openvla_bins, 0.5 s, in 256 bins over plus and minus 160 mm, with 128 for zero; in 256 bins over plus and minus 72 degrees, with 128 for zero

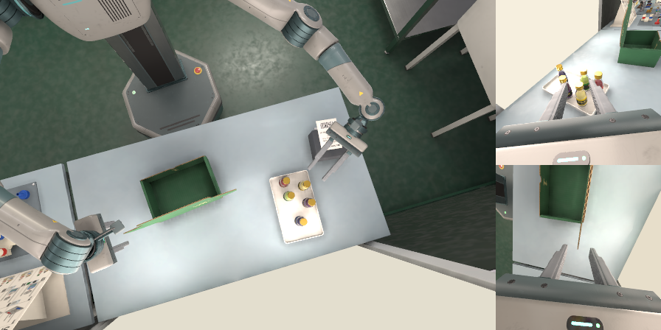R -370 202 853, -2 10 99, 37 92 -9, 50. L 238 23 996, -57 76 31, -78 -62 9, 49. Base. Camera 1132, 0 -15 -99

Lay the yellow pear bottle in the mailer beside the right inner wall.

128 128 128 128 128 128 100 105 158 156 128 128 128 98 128 128 128
